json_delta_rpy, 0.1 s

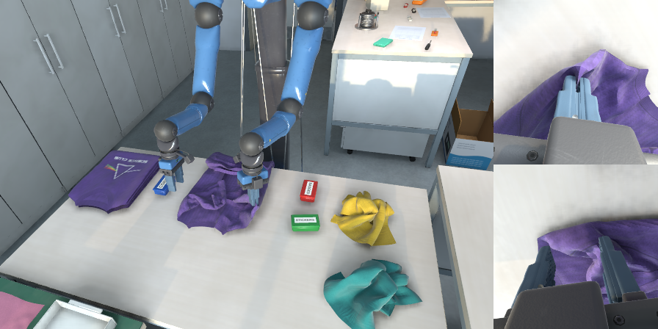R 633 -185 908, 13 0 -99, -99 -1 -13, 49. L 640 127 901, 15 1 -99, 68 -73 9, 2. Base. Camera 1386 421 1713, -72 -30 -63, -32 94 -8

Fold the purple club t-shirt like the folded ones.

{"right": {"position": {"x": 0.0, "y": 6.7, "z": -1.0}, "rotation": {"roll": 0.0, "pitch": 0.2, "yaw": -0.2}}, "left": {"position": {"x": 0.9, "y": 6.2, "z": 2.5}, "rotation": {"roll": 0.4, "pitch": -0.2, "yaw": -3.6}, "grip": 0.00}}
